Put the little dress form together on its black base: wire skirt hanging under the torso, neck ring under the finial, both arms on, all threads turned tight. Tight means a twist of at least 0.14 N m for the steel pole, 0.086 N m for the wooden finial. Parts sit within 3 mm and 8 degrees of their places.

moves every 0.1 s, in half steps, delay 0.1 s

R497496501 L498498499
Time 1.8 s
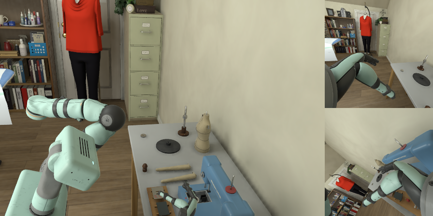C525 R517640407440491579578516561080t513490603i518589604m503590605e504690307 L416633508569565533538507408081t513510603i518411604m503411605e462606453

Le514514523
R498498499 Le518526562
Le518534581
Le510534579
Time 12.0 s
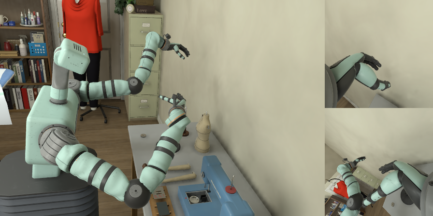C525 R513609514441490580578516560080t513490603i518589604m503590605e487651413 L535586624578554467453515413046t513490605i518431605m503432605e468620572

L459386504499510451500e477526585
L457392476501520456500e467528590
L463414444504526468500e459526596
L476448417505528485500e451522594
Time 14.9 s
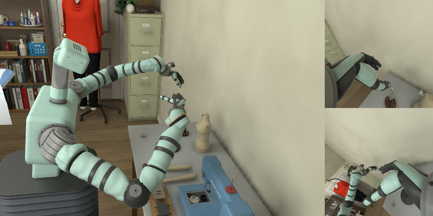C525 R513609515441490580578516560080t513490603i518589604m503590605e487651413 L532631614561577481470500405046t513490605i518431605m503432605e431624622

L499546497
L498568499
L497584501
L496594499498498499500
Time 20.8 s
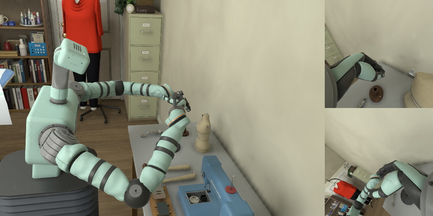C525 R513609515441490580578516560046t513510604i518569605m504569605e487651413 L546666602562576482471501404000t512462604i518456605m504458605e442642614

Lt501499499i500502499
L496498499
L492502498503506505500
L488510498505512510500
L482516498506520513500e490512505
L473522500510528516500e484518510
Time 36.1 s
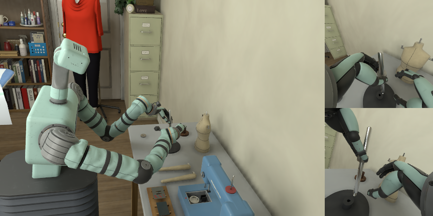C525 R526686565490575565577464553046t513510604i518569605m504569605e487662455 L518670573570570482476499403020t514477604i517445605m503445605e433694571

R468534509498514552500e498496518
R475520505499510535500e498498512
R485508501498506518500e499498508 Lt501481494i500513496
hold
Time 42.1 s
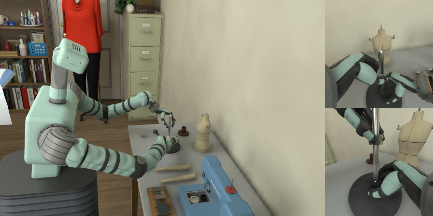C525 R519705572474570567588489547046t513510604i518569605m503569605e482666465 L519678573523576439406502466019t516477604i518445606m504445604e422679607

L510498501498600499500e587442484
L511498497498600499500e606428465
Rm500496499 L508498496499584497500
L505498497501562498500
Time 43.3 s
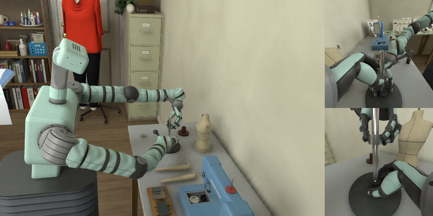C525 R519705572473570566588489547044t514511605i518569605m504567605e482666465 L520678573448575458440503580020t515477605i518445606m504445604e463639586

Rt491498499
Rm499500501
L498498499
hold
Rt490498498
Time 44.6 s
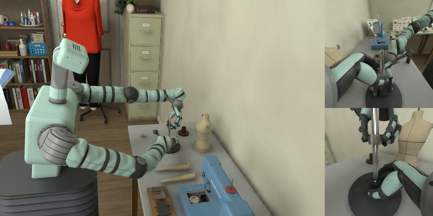C525 R519705572474570567588489546045t513509604i518569605m504566605e482666465 L520678573448575459440502580024t515479605i518443606m504443605e463640586

Rm499505501 Lt499502500i500497500m500499500
R498506499t490499499 Li500498500m500499500
Rm499505501 Lt498500500i500500499
hold
Rm499506501 L499498497500492500500
L496498499500478500500m500499500e455584549
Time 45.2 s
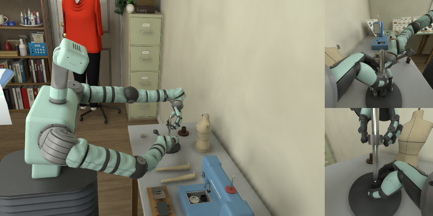C525 R519705572473570566588489547045t512510604i518569605m503567605e482666465 L520678573448575459440503580028t514482605i518440605m504441605e463640586

L491498501501470498500
L492496504501468498500
Rt491499499 L494498500500470500500
L496500501500470500500
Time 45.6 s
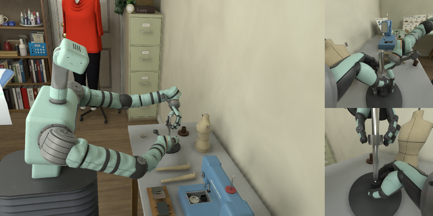C525 R519705572473570566588489547047t512510604i518569605m503570606e482666465 L520678574458576451426502567029t513482605i518441605m504440605e452657597

Rm500502500 L496500501501468498500
Rm500501500 L494498500503452499500
Rt492499500 L491500501504420501500e415570529
Rm501499500 L489500501506398500500e404572524
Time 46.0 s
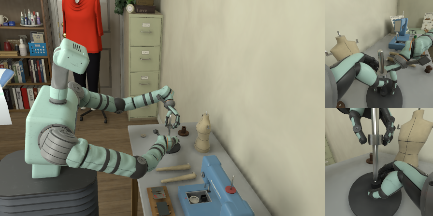C525 R519705572473570566588490547048t512510604i518569605m503572606e482666465 L519678574473577443410501544029t513482605i518441605m504440605e441667603

Rt498503500i500498500 L488498498506392500500e418558514
Rt500508499i500495499m500497499 L488496492506392500500e449544494
Rt500499500i500501500 L491498489506392502500e486540470
R498506499t499499500i500502500m499496499 L495498490503392503500e523538442
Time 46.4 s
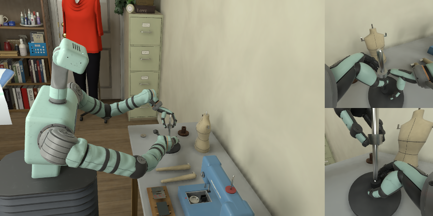C525 R519705572473570566588490547045t514511604i518566605m504572605e482666465 L518678573526581447410500457029t513481605i518440605m504440605e424681604

Rt498499500 L497498491505390504500e553540406
R498508499m499495500 L499496491504388506500
Rt497499500 L499496489504388508500
Rm499495500 L498496487504414508500
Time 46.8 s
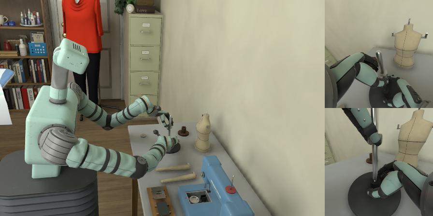C525 R519705572473570566587489547047t515510604i518568605m504571605e482666465 L518678574553582477461499408029t513482605i518440605m504440605e433688587

Rt496499500 L497498489504458506500
Rt495499500m498494500
hold
Rt494500500 L500498500
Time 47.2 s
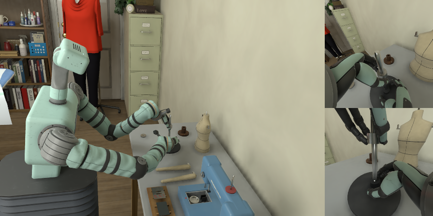C525 R520705572473570566588489547047t515510604i518569605m504570605e482666465 L518678573555584499500499400029t513482605i518440605m504440605e440690567

R496508501m498494499
Rt494500500m498493499
hold
Rt493500500 L502498501
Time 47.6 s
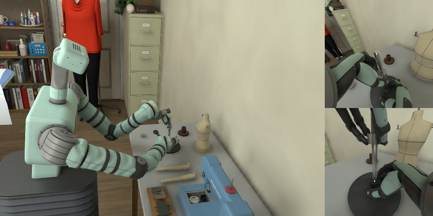C525 R520705572473570567588489547047t514510605i518569605m504570605e482666465 L518678573554584500500500400029t513482605i518440605m504440605e440690567

hold
Rm499492499
R496508501 L498498499
Rt493501499 Lt500496499i499501500m500502500
Rt492501499m499491499 Lt500494499i499504500m500504500
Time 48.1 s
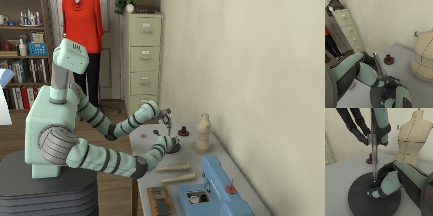C525 R520705572473570566588489547047t514509605i518569605m503570605e482666465 L519678573554584500500500400029t513482605i518440605m504440605e440689567

Lt500495500m500504500
Lt500499500i500504500m500504500
Li500499500m500499500
Lt500495499i500502500m500501500
Rm499491498 L500498500500508500500t501489497i500506498m500502499
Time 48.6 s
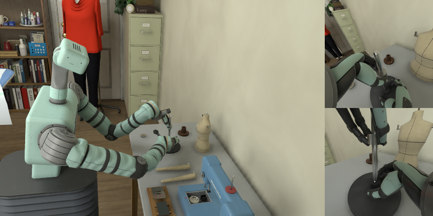C525 R520705572474570567588489547047t514509604i518569605m503570605e482666465 L519678573554584500500500400023t513479604i517443605m504443605e440689567

Rt492502499 L501498504500544500500t501487497i500508498m500504499e479496579
Rm499490498 L501498509500582500500i500508498
Rt491503499 L499498510500602500500t500488497m500506498
L499498508498606499500
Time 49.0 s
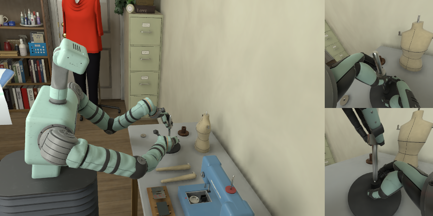C525 R520705572474570567588489547047t513509604i518569605m503570605e482666465 L519678573549584478459500409020t514477604i518445605m503444605e436688582

L502498507497606501500
R497508497t492503500m500490498 L504498506497606501500m500504499
L505498504498606499500
Rt492504500 L507496504499604497500e529462514
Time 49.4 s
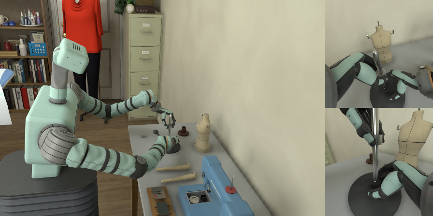C525 R519705572473570566588489547045t513509605i518569605m503567605e482666465 L519679573513585448403499475020t514476604i518444605m503443605e427676607

L508496502498604499500e558458489
Rt491503499m500496500 L508498501498606499500e582444474
Rm500498500 L509498499498606499500e599426458
L508496496498598499500
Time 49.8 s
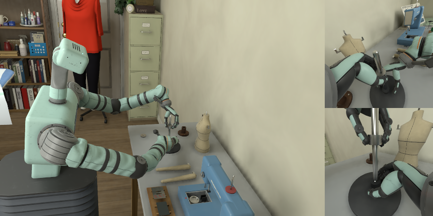C525 R519705572473570566588489547043t513510605i518569605m503563604e482666465 L519679573472584453414500551020t515476604i518444605m503444605e443664603

Rt491502499m500500501 L503494497498562499500
Rm500501501
Rm500503501 Lt498488496
Rm500504502 Lt497489497
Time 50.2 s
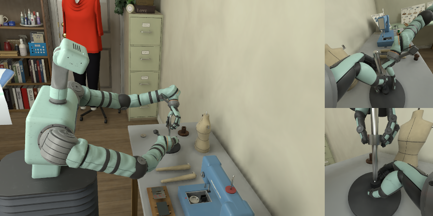C525 R519705572473570566588489547043t513510605i518569605m503563604e482666465 L519678573461584462431500572020t514476604i518444605m503444605e451657598

Rm500505502 Lt498494498i500504499m501503499
Rm500506502 Lt500498500i500501500m500501500
Rt490502499m500507502 Lt501500500i500499500m500499500
Rm499508502 L500498500t501501500i500499500
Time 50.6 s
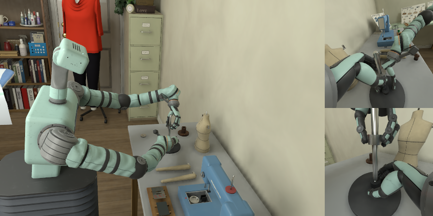C525 R519705572473570566588489546043t513510605i518569605m504564604e482666465 L519678573461584462431500572022t513478605i518444605m503443606e451657598

Rm499508502 Lt501501500i500498500m500498500
Rm499508501 Lt500502500i500498500m500498500
Rm499508501
Rm499508501
Rt490501498m499507501
Rm499506501 Lt499501500
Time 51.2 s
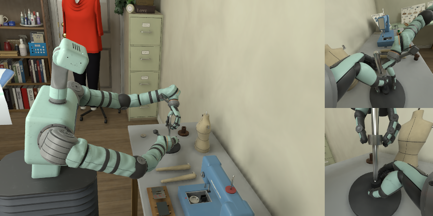C525 R519705572473570566588489547045t513511605i518569605m504569605e482666465 L519678573461584462431500572027t514480605i518441605m503440606e451656598

L500498500500494500500
L497498501502456501500
L495498503502416501500
Rt490501499 L492498504501400498500e404576545
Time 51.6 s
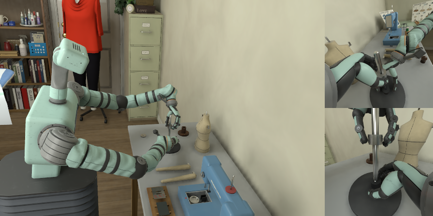C525 R519705572473570567588489547046t513510604i518569605m504569605e482666465 L519678573470584455416499554028t513481605i518441605m503440606e447660601

L491498501499396497500
L492498498498396499500e429546519
Rm499505501 L493500496500398500500e458536501
Rt491501500 L494500494500396500500e485532482
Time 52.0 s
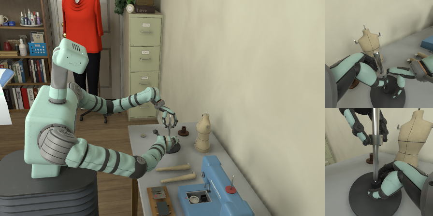C525 R519705572473570566588489547046t512510604i518569605m504569605e482666465 L519678573510584447402499480028t513481605i518441605m503440606e428673609

L496498492500396500500e515532461
L496498492500396500500
Rm499501501 L498498493501394498500
Rt490500499m499499500 L501496492503394499500e565552342
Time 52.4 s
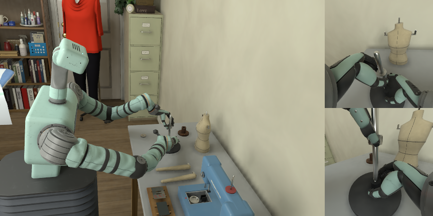C525 R519705572473570566588490547047t513511604i518569605m503573606e482666465 L519678573545584469445499416028t513481605i518441605m503440606e430680601

R498508499 L499496491504402501500e559542317
Rm500498500 L497500489503438503500e535516379
Rm500497500
Rm500496500
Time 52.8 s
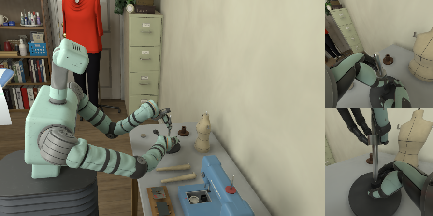C525 R519705572473570566588489547047t513510604i518569605m503573606e482666465 L519678573555584499499499400028t513481605i518441605m503440606e440688570

Rt490500499
Rm500495499
Rm500494499
Rm500494499 Lt500494500i500505500m500506500
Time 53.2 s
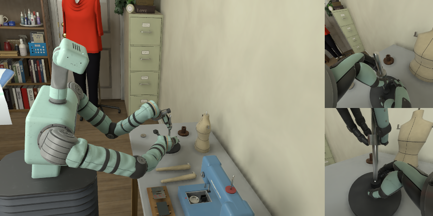C525 R519705572473570566588490547047t513510604i518569605m503572606e482666465 L519678573554584499499500400028t513481605i518441605m503440606e441688570

Rm500494499 L498498499
L498498499502498501500t500495500i500505500m500506500
Lt500497499i499502499m501502499
Rm500495499 Lt500492497i499504498m501503498
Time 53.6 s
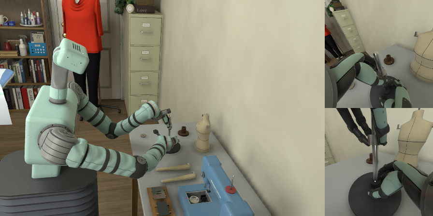C525 R519705572473570566588490547046t513510604i518569605m504570605e482666465 L519678573554584501500501400022t513478605i518444606m503444606e441688570

Rt491500499 Lt501487496i499507498m501504498
L499498502497524501500t501486496i500509498m500505498
Rm499497500 L500498506497566501500e468498595
L501498509500594500500
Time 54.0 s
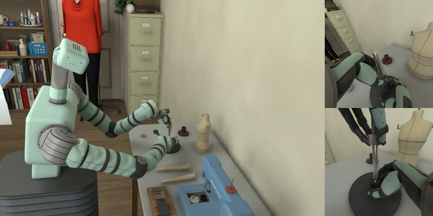C525 R519705572473570566588489547045t513510604i518569605m504567605e482666465 L519678573553584492486500401020t513477604i518445605m503444605e440688573

Rt491499500 L502498507500604500500
L503500505500608500500i499507498
Rm500498501 L504498506498608499500
L504498506498606499500e485460552
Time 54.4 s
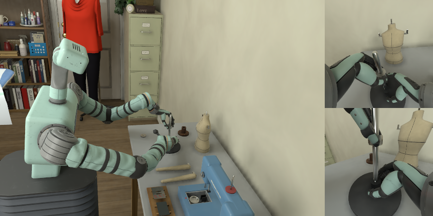C525 R519705572473570566588489547045t513510605i518569605m503567605e482666465 L519678573532585458421500439020t514476604i518445605m503444605e429682600

Rt492499499m500499500 L507498504498604499500
L508498502498604499500e544460501
Rm499500500 L508498501498604499500e569452482
L509498499498606499500e591438466
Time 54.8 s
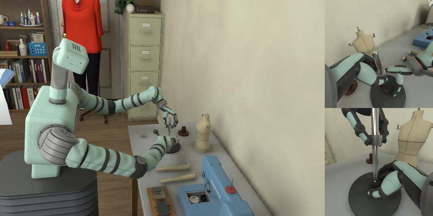C525 R519705572473570566588489547045t513510605i518569605m504567605e482666465 L519678573492585447401499513020t514477604i518445605m503444605e431673607

Rm499500500 L508496496498606499500t498487497e604418449
Rt492499499m499501500 L506496496498582499500
Rt493499499 L503496499500538500500
L500496500
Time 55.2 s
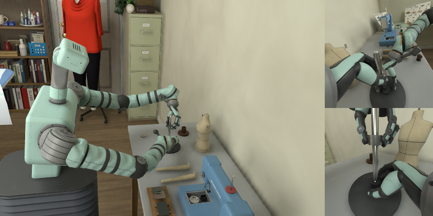C525 R519705572473570566588489547045t513510604i518569605m504567605e482666465 L519678573462584461429501571020t514477605i518445605m503445605e450658599

Rt493499500m499502501
L500496500
L500496500500502500500t499493498i500504499m500502499
Rt493498500m499502501 Lt501500500i501500500m500501500
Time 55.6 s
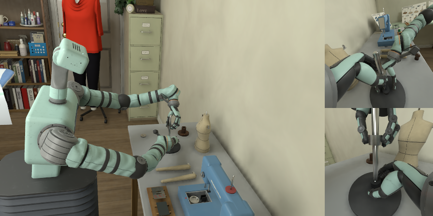C525 R519705572473570566588489547045t513510605i518569605m503567605e482666465 L519678573461584462430500572020t514477605i518445605m503444605e451657598

Lt500501500i500499500m500499500
Rm499503501 L500498500t500501500i500498500m500498500
Lt500502500i499498500m500497500
Rt494498499m499504501 Lt500502500i500497500m500497500
R498510499 Lt500502500i500498500
Lt499502500
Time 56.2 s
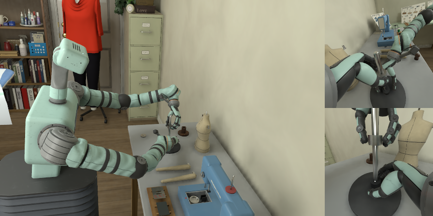C525 R519705572473570566588489547045t513510605i518569605m504567605e482666465 L519678573461584462431500572027t514481605i518441605m503441605e451656598

Lt499501500
Rm499505501
Rt494498500
Rm499506501 Lt499499500
L499498502500476500500
Rm498506501 L497498503500434500500
L492498504500406500500e406578550
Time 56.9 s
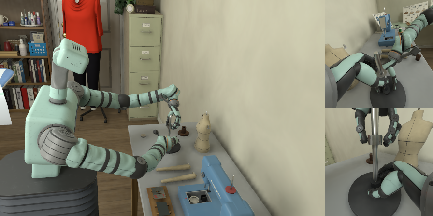C525 R519705572473570566588489547045t514510605i518569605m504567605e482666465 L520678573464584460426500567028t513481605i518441605m503440605e449658599

Rt493497499m498507501 L491498503500396500500
L492498499498396499500e421552525
R498508499 L493498496499398497500e443542509
L493500496500398500500e469534492
